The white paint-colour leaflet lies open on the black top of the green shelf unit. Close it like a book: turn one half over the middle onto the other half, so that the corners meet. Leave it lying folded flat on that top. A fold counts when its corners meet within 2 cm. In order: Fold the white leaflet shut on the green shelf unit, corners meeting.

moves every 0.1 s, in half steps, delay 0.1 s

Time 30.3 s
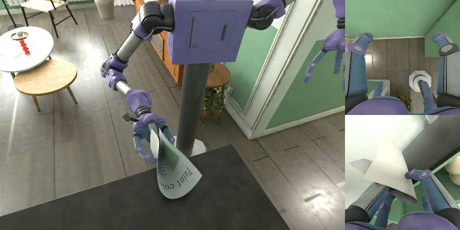C546 R498658351536509407497600508073t500516655i523500679m500609679r478500679 L666614416522589460453474416195t500610679i610500679m500390679r390500679

Rt500499502
Rt500499501
Rt500501498
Rt500501497
Rt500501497
Ri497500500r492500500
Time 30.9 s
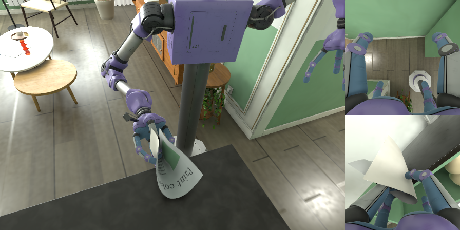C546 R498658351536509407497600508073t500516655i523500679m500609679r478500679 L666614416522589460453474416195t500610679i610500679m500390679r390500679

hold
Rr492500500
Rr492500499
Rr492500499
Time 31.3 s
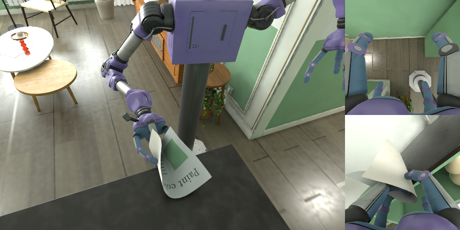C546 R498658351536509407497600508073t500517654i520500679m500609679r470500679 L666614416522589460453474416195t500610679i610500679m500390679r390500679

Rt500500501r492500499
Rr490500500
Rt500499502r488500501
Rt500499502r488500501
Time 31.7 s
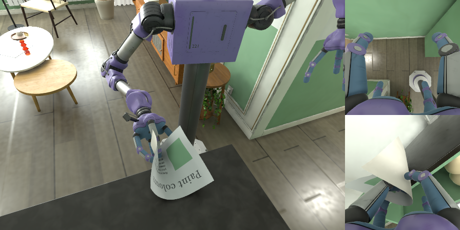C546 R498658351536509407497600508073t500517655i520500679m500609679r459500678 L666614416522589460453474416195t500610679i610500679m500390679r390500679

Rt500499503r487500501
Rt500500501r487500500
Rt500501498r487500500
Rt500501497r488500500
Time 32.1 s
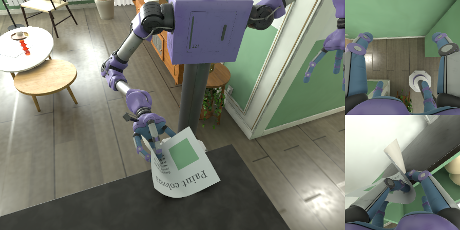C546 R498658351536509407497600508074t500516657i520500679m500609679r443500679 L666614416522589460453474416195t500610679i610500679m500390679r390500679

Rt500501497
hold
R500494500
R500486500
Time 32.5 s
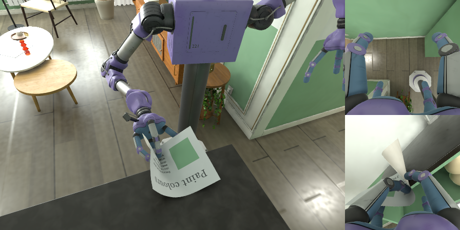C546 R498658351536509407497600508073t500517654i520500679m500609679r434500679 L666614416522589460453474416195t500610679i610500679m500390679r390500679

R500484500
R500486500t500500501
R500492500
R500496500
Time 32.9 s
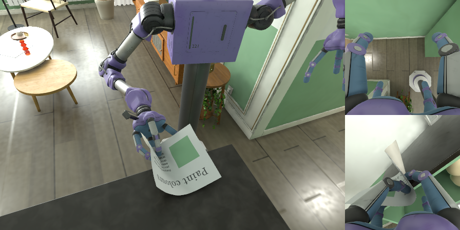C546 R498655351536509407497600508073t500517654i520500679m500609679r434500679 L666614416522589460453474416195t500610679i610500679m500390679r390500679

Rt500499502
hold
Rt500499503
Rt500500501
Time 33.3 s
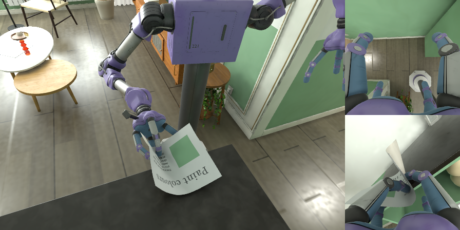C546 R498655351536509407497600508074t500516657i520500679m500609679r434500679 L666614416522589460453474416195t500610679i610500679m500390679r390500679

Rt500501498
Rr507500499
Rt500500497r508500503
Rt500500498r508500503
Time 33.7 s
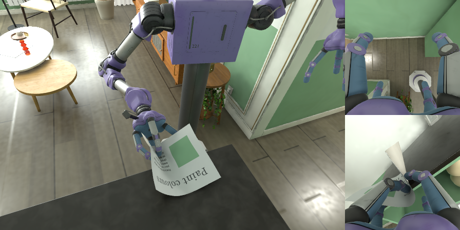C546 R498655351536509407497600508073t500517655i520500679m500609679r437500679 L666614416522589460453474416195t500610679i610500679m500390679r390500679

Rr508500503
Rr508500503
Rr509500502
Rt500500501r511500501
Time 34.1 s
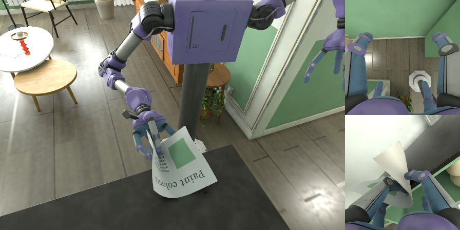C546 R498655351536509407497600508073t500517654i520500679m500609679r445500684 L666614416522589460453474416195t500610679i610500679m500390679r390500679

Rr514500499
Rr514500498
Rt500499501r515500497
Rt500499502r514500497
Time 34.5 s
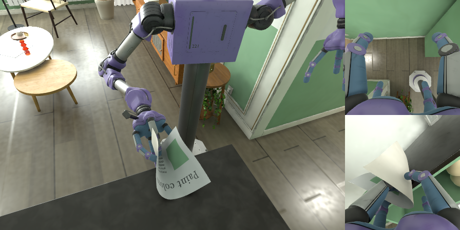C546 R498655351536509407497600508073t500517655i520500679m500609679r461500683 L666614416522589460453474416195t500610679i610500679m500390679r390500679

Rt500499503r514500497
Rt500500501r510500497
Rt500501498
Rt500501497
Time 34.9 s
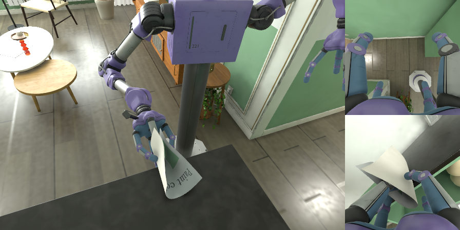C546 R498655351536509407497600508074t500516657i520500679m500609679r476500679 L666614416522589460453474416195t500610679i610500679m500390679r390500679

hold
Rt500500499
Rt500500499i508500500r504500500
hold
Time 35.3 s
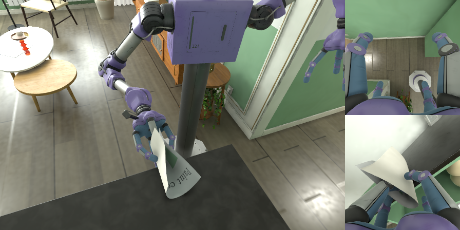C546 R498655351536509407497600508073t500517654i520500679m500609679r477500679 L666614416522589460453474416195t500610679i610500679m500390679r390500679

Ri508500500
Rt500500501i508500500
Ri508500499
Ri508500499
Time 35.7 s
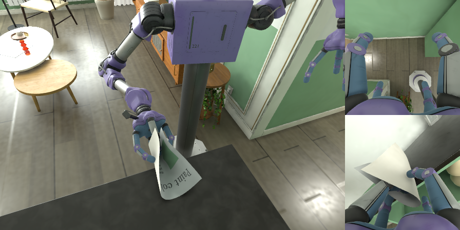C546 R498655351536509407497600508073t500517654i530500679m500609679r480500679 L666614416522589460453474416195t500610679i610500679m500390679r390500679

Rt500499502i509500500
Ri511500501
Rt500499502i512500501
Ri512500501
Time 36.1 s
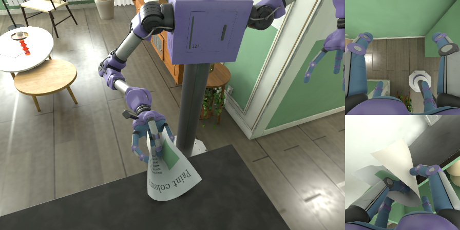C546 R498655351536509407497600508074t500516656i542500679m500609679r480500679 L666614416522589460453474416195t500610679i610500679m500390679r390500679

Rt500501498i512500501
Rt500501497i513500500
Ri512500500
Ri512500499
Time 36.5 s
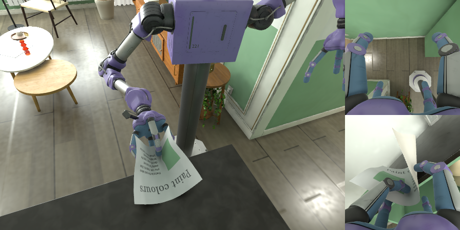C546 R498655351536509407497600508073t500516654i557500680m500609679r480500679 L666614416522589460453474416195t500610679i610500679m500390679r390500679

hold
R500506500
R500512500
R500514500
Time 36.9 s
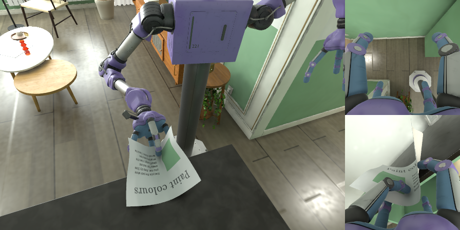C546 R498656351536509407497600508073t500517654i567500679m500609679r480500679 L666614416522589460453474416195t500610679i610500679m500390679r390500679

R500510500t500500501
R500506500
Rt500500502
Rt500499502
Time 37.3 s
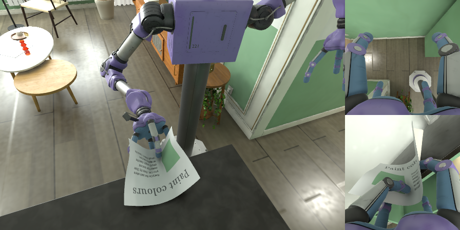C546 R498658351536509407497600508073t500516655i567500679m500609679r480500679 L666614416522589460453474416195t500610679i610500679m500390679r390500679

Rt500499502
hold
Rt500501497
hold
Ri493500500
Ri492500503
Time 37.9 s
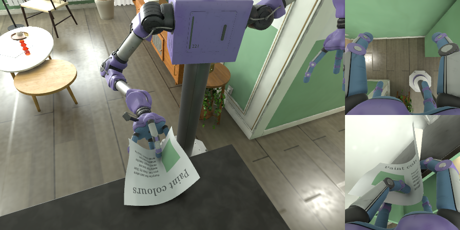C546 R498658351536509407497600508073t500516654i567500679m500609679r480500679 L666614416522589460453474416195t500610679i610500679m500390679r390500679

Ri492500503
Ri492500503
Ri492500502
Ri492500502
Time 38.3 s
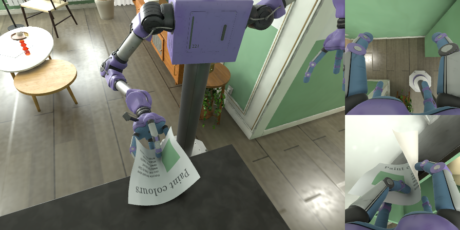C546 R498658351536509407497600508073t500517654i557500682m500609679r480500679 L666614416522589460453474416195t500610679i610500679m500390679r390500679

Rt500500501i490500501
Ri489500500
Rt500499502i487500499
Rt500499502i487500498
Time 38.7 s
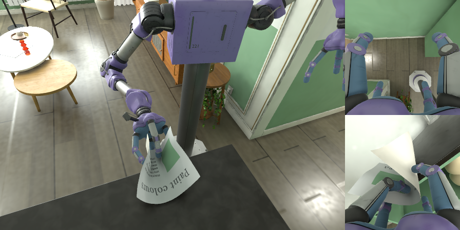C546 R498658351536509407497600508073t500517655i546500683m500609679r480500679 L666614416522589460453474416195t500610679i610500679m500390679r390500679

Rt500499502i487500498
Ri487500498
Rt500501498i487500497
Rt500501497i490500497
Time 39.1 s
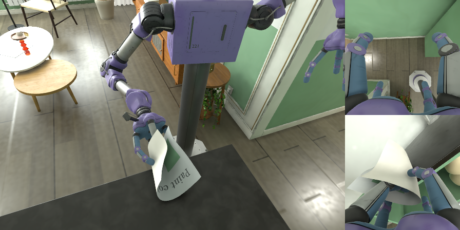C546 R498658351536509407497600508074t500515657i530500681m500609679r480500679 L666614416522589460453474416195t500610679i610500679m500390679r390500679

Rt500501497
hold
hold
hold
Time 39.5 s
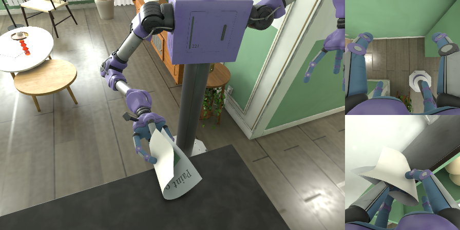C546 R498658351536509407497600508073t500517654i523500679m500609679r480500679 L666614416522589460453474416195t500610679i610500679m500390679r390500679

hold
Rt500500501r492500500
hold
Rt500500501r492500500
Rt500499501r492500499
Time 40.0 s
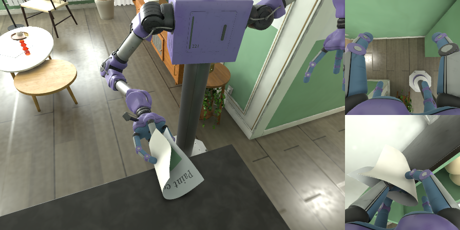C546 R498658351536509407497600508073t500517655i523500679m500609679r475500679 L666614416522589460453474416195t500610679i610500679m500390679r390500679

Rt500499502r492500499
Rt500499502r492500499
Rr489500501
Rt500501498r488500501
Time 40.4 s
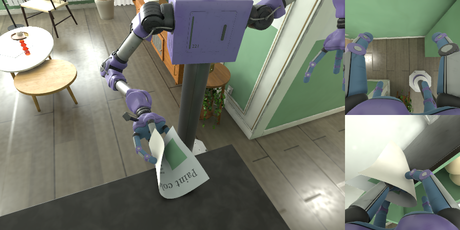C546 R498658351536509407497600508074t500516657i523500679m500609679r466500678 L666614416522589460453474416195t500610679i610500679m500390679r390500679

Rt500501497r487500501
Rr487500501
Rr487500501
Rt500500499r487500500
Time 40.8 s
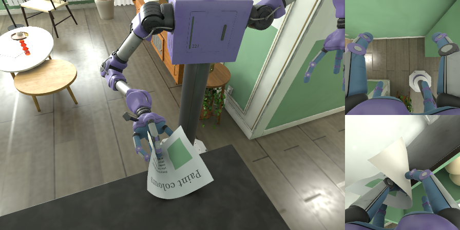C546 R498658351536509407497600508073t500517654i523500679m500609679r451500679 L666614416522589460453474416195t500610679i610500679m500390679r390500679

Rr487500500
Rr487500499
R500494500t500500501
R500488500
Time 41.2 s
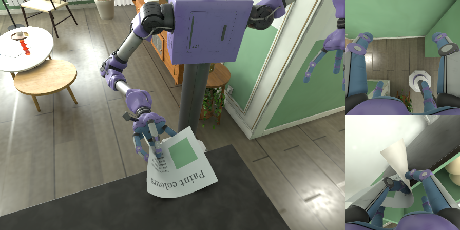C546 R498658351536509407497600508073t500517653i523500679m500609679r436500679 L666614416522589460453474416195t500610679i610500679m500390679r390500679

R500486500t500500502
R500486500
Rt500499502
Rt500499502
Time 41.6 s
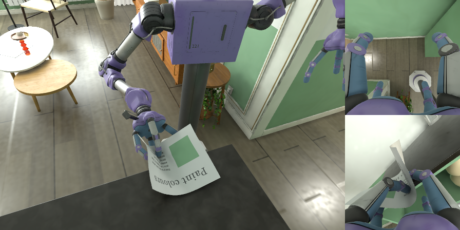C546 R498655351536509407497600508073t500516655i523500679m500609679r430500679 L666614416522589460453474416195t500610679i610500679m500390679r390500679

hold
Rt500501498
Rt500501497
Rt500501497
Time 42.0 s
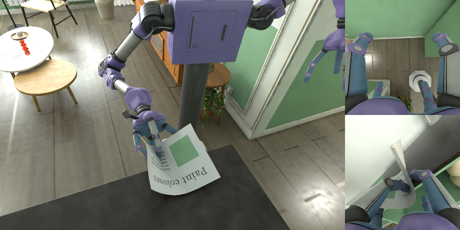C546 R498655351536509407497600508074t500516657i523500679m500609679r430500679 L666614416522589460453474416195t500610679i610500679m500390679r390500679

hold
Rr514500500
Rr507500503
Rr508500503
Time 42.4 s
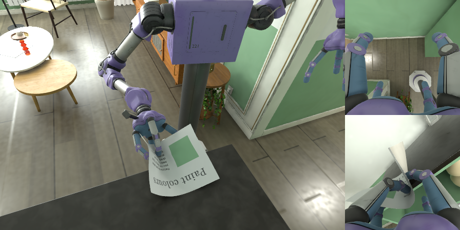C546 R498655351536509407497600508073t500517654i523500679m500609679r433500679 L666614416522589460453474416195t500610679i610500679m500390679r390500679

Rr508500503
Rt500500501r508500503
Rr508500502
Rt500499502r510500501
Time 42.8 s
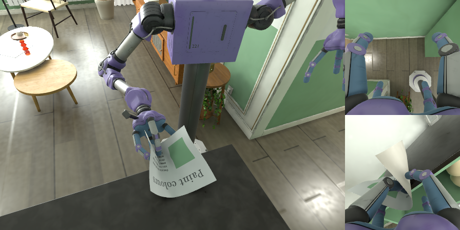C546 R498655351536509407497600508073t500517654i523500679m500609679r444500683 L666614416522589460453474416195t500610679i610500679m500390679r390500679

Rt500499502r513500499
Rt500499502r513500499
Rr513500498
Rt500501498r513500498
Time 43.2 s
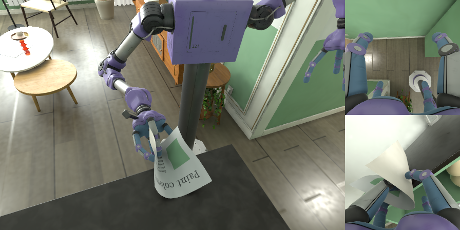C546 R498655351536509407497600508074t500515657i523500679m500609679r456500683 L666614416522589460453474416195t500610679i610500679m500390679r390500679

Rt500501497r513500497
Rt500501497r513500497
Rr510500498
hold
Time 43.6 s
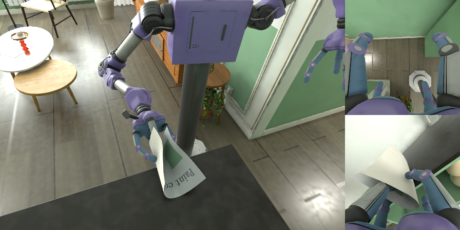C546 R498655351536509407497600508073t500517654i523500679m500609679r472500680 L666614416522589460453474416195t500610679i610500679m500390679r390500679

hold
hold
Rt500500501
hold
R501500502502500493500t500499501
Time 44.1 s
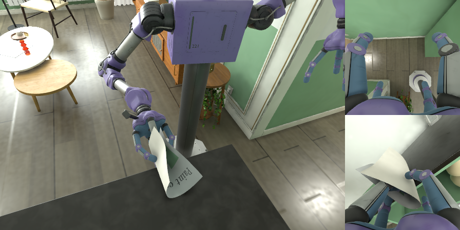C546 R498655351536509407497600508073t500517654i523500679m500609679r478500679 L666614416522589460453474416195t500610679i610500679m500390679r390500679

R501500502507502480500t500499502
R499500502512502468500
R499500502513502463500t500499502
R499500502513504463500t500500501
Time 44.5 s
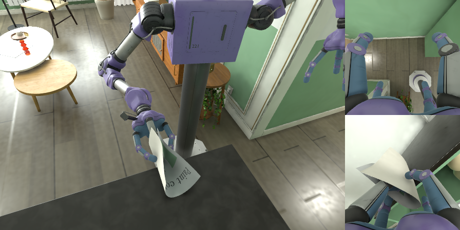C546 R498655351536508407510599513074t500516656i523500679m500609679r478500679 L666614416522589460453474416195t500610679i610500679m500390679r390500679

R501498502513504463500t500501498
R501498502513504463500t500502497
R498502501511502464500t500501497
R499502502511502464500
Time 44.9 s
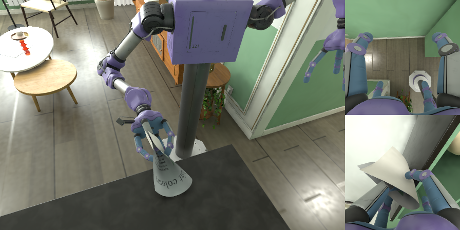C546 R498655352536508407536591521073t500516655i523500679m500609679r478500679 L666614416522589460453474416195t500610679i610500679m500390679r390500679

R499504502513502463500
R501504502513502463500
R499506502513502463500
R499506502514504465500t500500501
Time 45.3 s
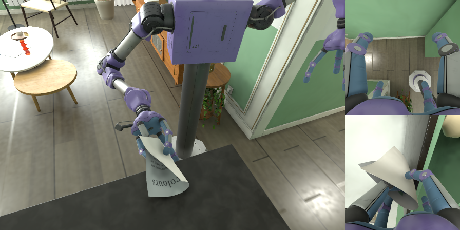C546 R498655352537506407559575528073t500517653i523500679m500609679r478500679 L666614416522589460453474416195t500610679i610500679m500390679r390500679

R499508502514502465500
R501508502513502463500t500500501
R498510501513502463500t500499502
R501510502511502464500
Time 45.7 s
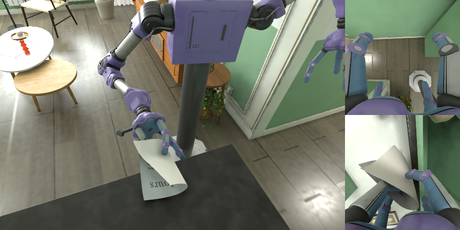C546 R498657353536506407577554534073t500517655i523500679m500609679r478500679 L666614416522589460453474416195t500610679i610500679m500390679r390500679

R499512502511502464500t500499502
R499512502513502463500
R499514502513502463500t500501498
R499516502513502463500t500501497
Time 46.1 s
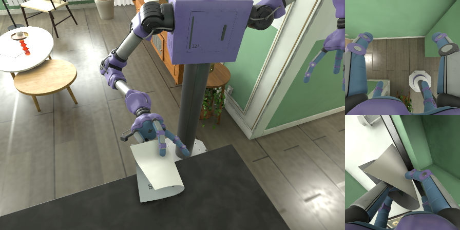C546 R497659353536504407589528536074t500515657i523500679m500609679r478500679 L666614416522589460453474416195t500610679i610500679m500390679r390500679

R499516502514502465500
R500512500511500472500
R500506500504500484500t500500499
R500502500501500496500
